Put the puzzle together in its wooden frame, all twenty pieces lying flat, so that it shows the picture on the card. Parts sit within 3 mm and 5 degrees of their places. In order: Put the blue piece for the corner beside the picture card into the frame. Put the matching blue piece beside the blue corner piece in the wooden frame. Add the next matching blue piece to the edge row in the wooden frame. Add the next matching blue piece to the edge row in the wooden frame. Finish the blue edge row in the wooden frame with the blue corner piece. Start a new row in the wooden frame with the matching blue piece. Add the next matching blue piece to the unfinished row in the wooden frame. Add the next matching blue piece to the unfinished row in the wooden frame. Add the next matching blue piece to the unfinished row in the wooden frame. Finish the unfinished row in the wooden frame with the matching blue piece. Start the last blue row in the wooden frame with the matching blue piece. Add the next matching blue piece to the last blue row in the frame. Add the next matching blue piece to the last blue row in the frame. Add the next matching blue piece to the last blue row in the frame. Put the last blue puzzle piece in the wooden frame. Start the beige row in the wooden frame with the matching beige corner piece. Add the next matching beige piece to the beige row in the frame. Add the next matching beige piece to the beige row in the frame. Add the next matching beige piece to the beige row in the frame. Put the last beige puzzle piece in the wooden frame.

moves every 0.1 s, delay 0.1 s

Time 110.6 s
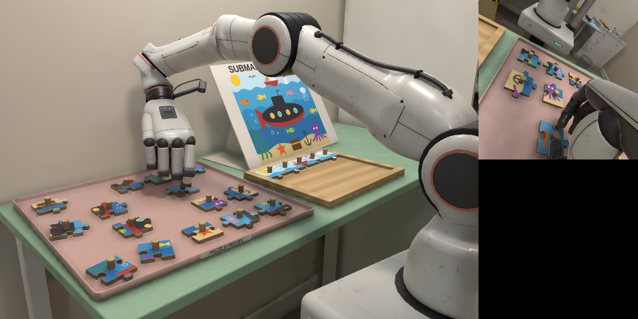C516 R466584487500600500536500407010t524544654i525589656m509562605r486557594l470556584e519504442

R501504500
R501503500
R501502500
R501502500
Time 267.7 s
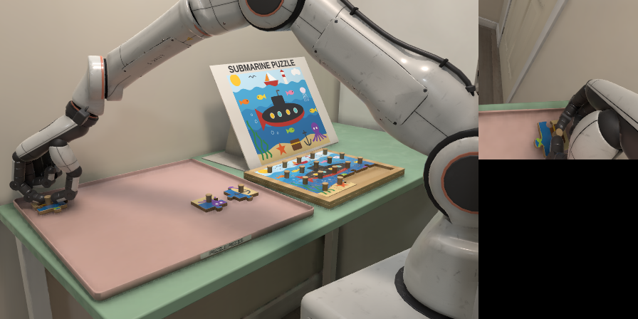C516 R400585465500600500400500498000t524550654i526580656m509562599r486557589l470557579e516485419

R515473502500508500500m500500496r500501496l500501497
R530473505500516500500i501495498m500500496r500501496l500501497
R543480508500522500500t501505498m500500496r500501496l500501497
R548489510500525499500i501494497m500501496r500501496l500501497
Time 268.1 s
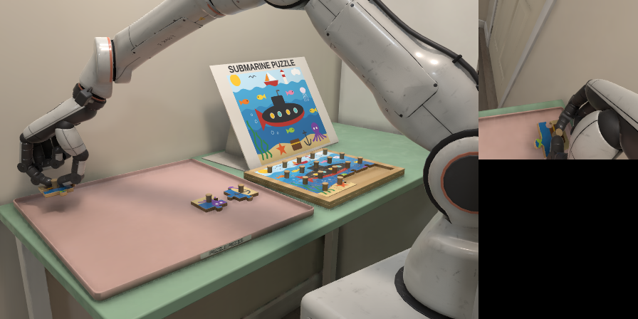C516 R409575467499600500401499516000t524551654i526580657m509562593r486558583l470558575e527472414

R548496509500525498500t501506498m500501497r499501497
R545499508500523498500m500502498r499502498
R541499507501521498500
R540500508501520498500
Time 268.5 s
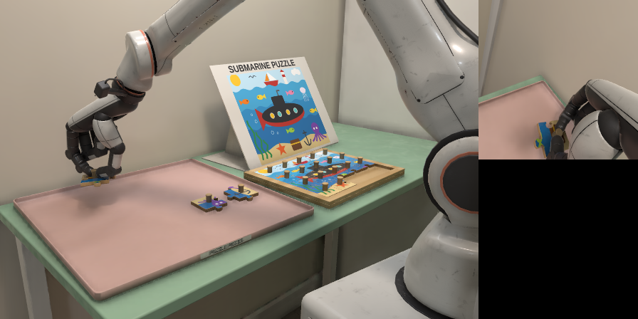C516 R427573471499600499411499546000t524551654i526580656m509564590r486559580l469559573e537464408

R539500508501520498500
R540500508501521497500
R541499507501521497500
R545499508501523498500
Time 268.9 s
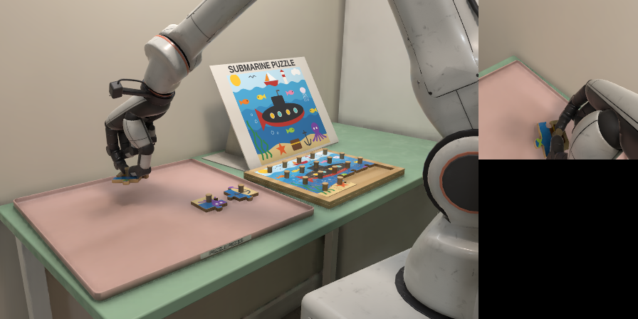C516 R446573474499600499433500574000t524551654i526580656m509564589r486560580l469559573e547457402

R551500510501527498500
R554500511501529498500
R558500512501531497500
R559500512501531497500
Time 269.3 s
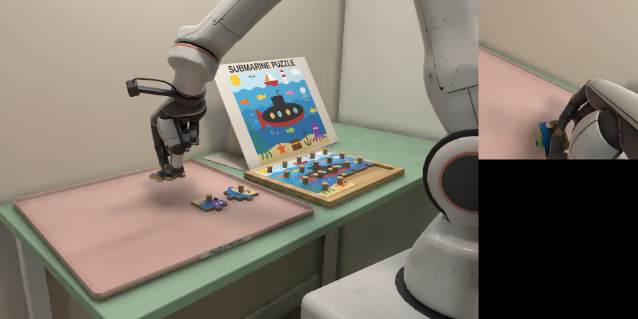C516 R465573478499600500462500593000t524551654i526580656m509564589r486560580l469559573e554454398

R559500511501531497500
R559500511501531497500
R560500512501532497500
R558500511501531498500
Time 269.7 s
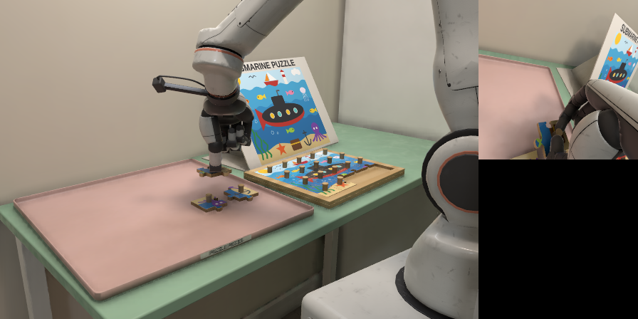C516 R490573483500600500509500600000t524551654i526580656m509564589r486560580l469559573e560452395

R559501511501531498500
R559501511501532497500
R558500511500532497500
R558500511500531498500
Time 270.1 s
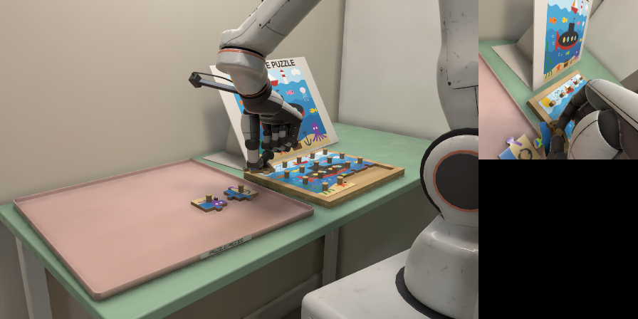C516 R515573488501600501553499585000t524551654i526580656m509564589r486560580l469559573e563452395

R559500512501532498500
R558500512501532498500
R558501511500531498500
R557502511501530498500
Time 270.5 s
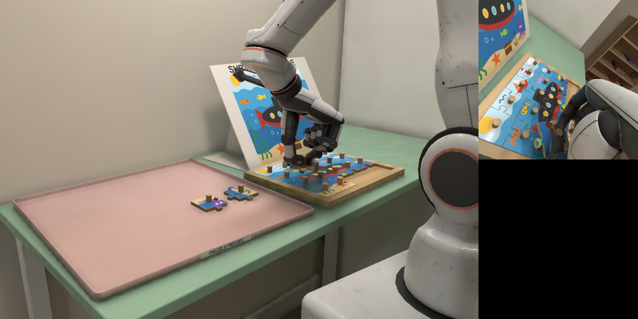C516 R544573493501600501588498547000t524551654i526580656m509564589r486560580l469559573e564453401

R553505510501529498500
R545510508500525498500
R532516506500517498500
R519517503500510498500
